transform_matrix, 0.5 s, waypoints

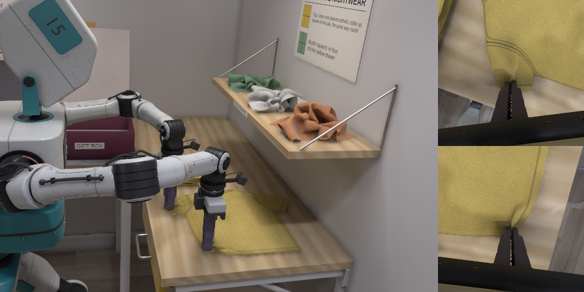R 515 -223 814, 0 0 -100, -5 -100 0, 3. L 453 7 814, 0 0 -100, 48 -88 0, 3. Base. Camera 186 -1178 1504, 31 88 -36, 95 -30 9
right matrix: 0.999 -0.048 0.002 0.515 -0.048 -0.999 -0.002 -0.223 0.003 0.002 -1.000 0.814; gripper: 0.003
left matrix: 0.880 0.476 0.001 0.453 0.476 -0.880 -0.003 0.007 0.000 0.003 -1.000 0.814; gripper: 0.003
base: 0.000 0.000 0.000

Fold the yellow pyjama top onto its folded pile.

right matrix: 0.999 -0.045 -0.003 0.512 -0.045 -0.999 0.000 -0.222 -0.003 0.000 -1.000 0.817; gripper: 0.001
left matrix: 0.879 0.476 -0.001 0.450 0.476 -0.879 0.000 0.008 -0.001 0.000 -1.000 0.818; gripper: 0.000
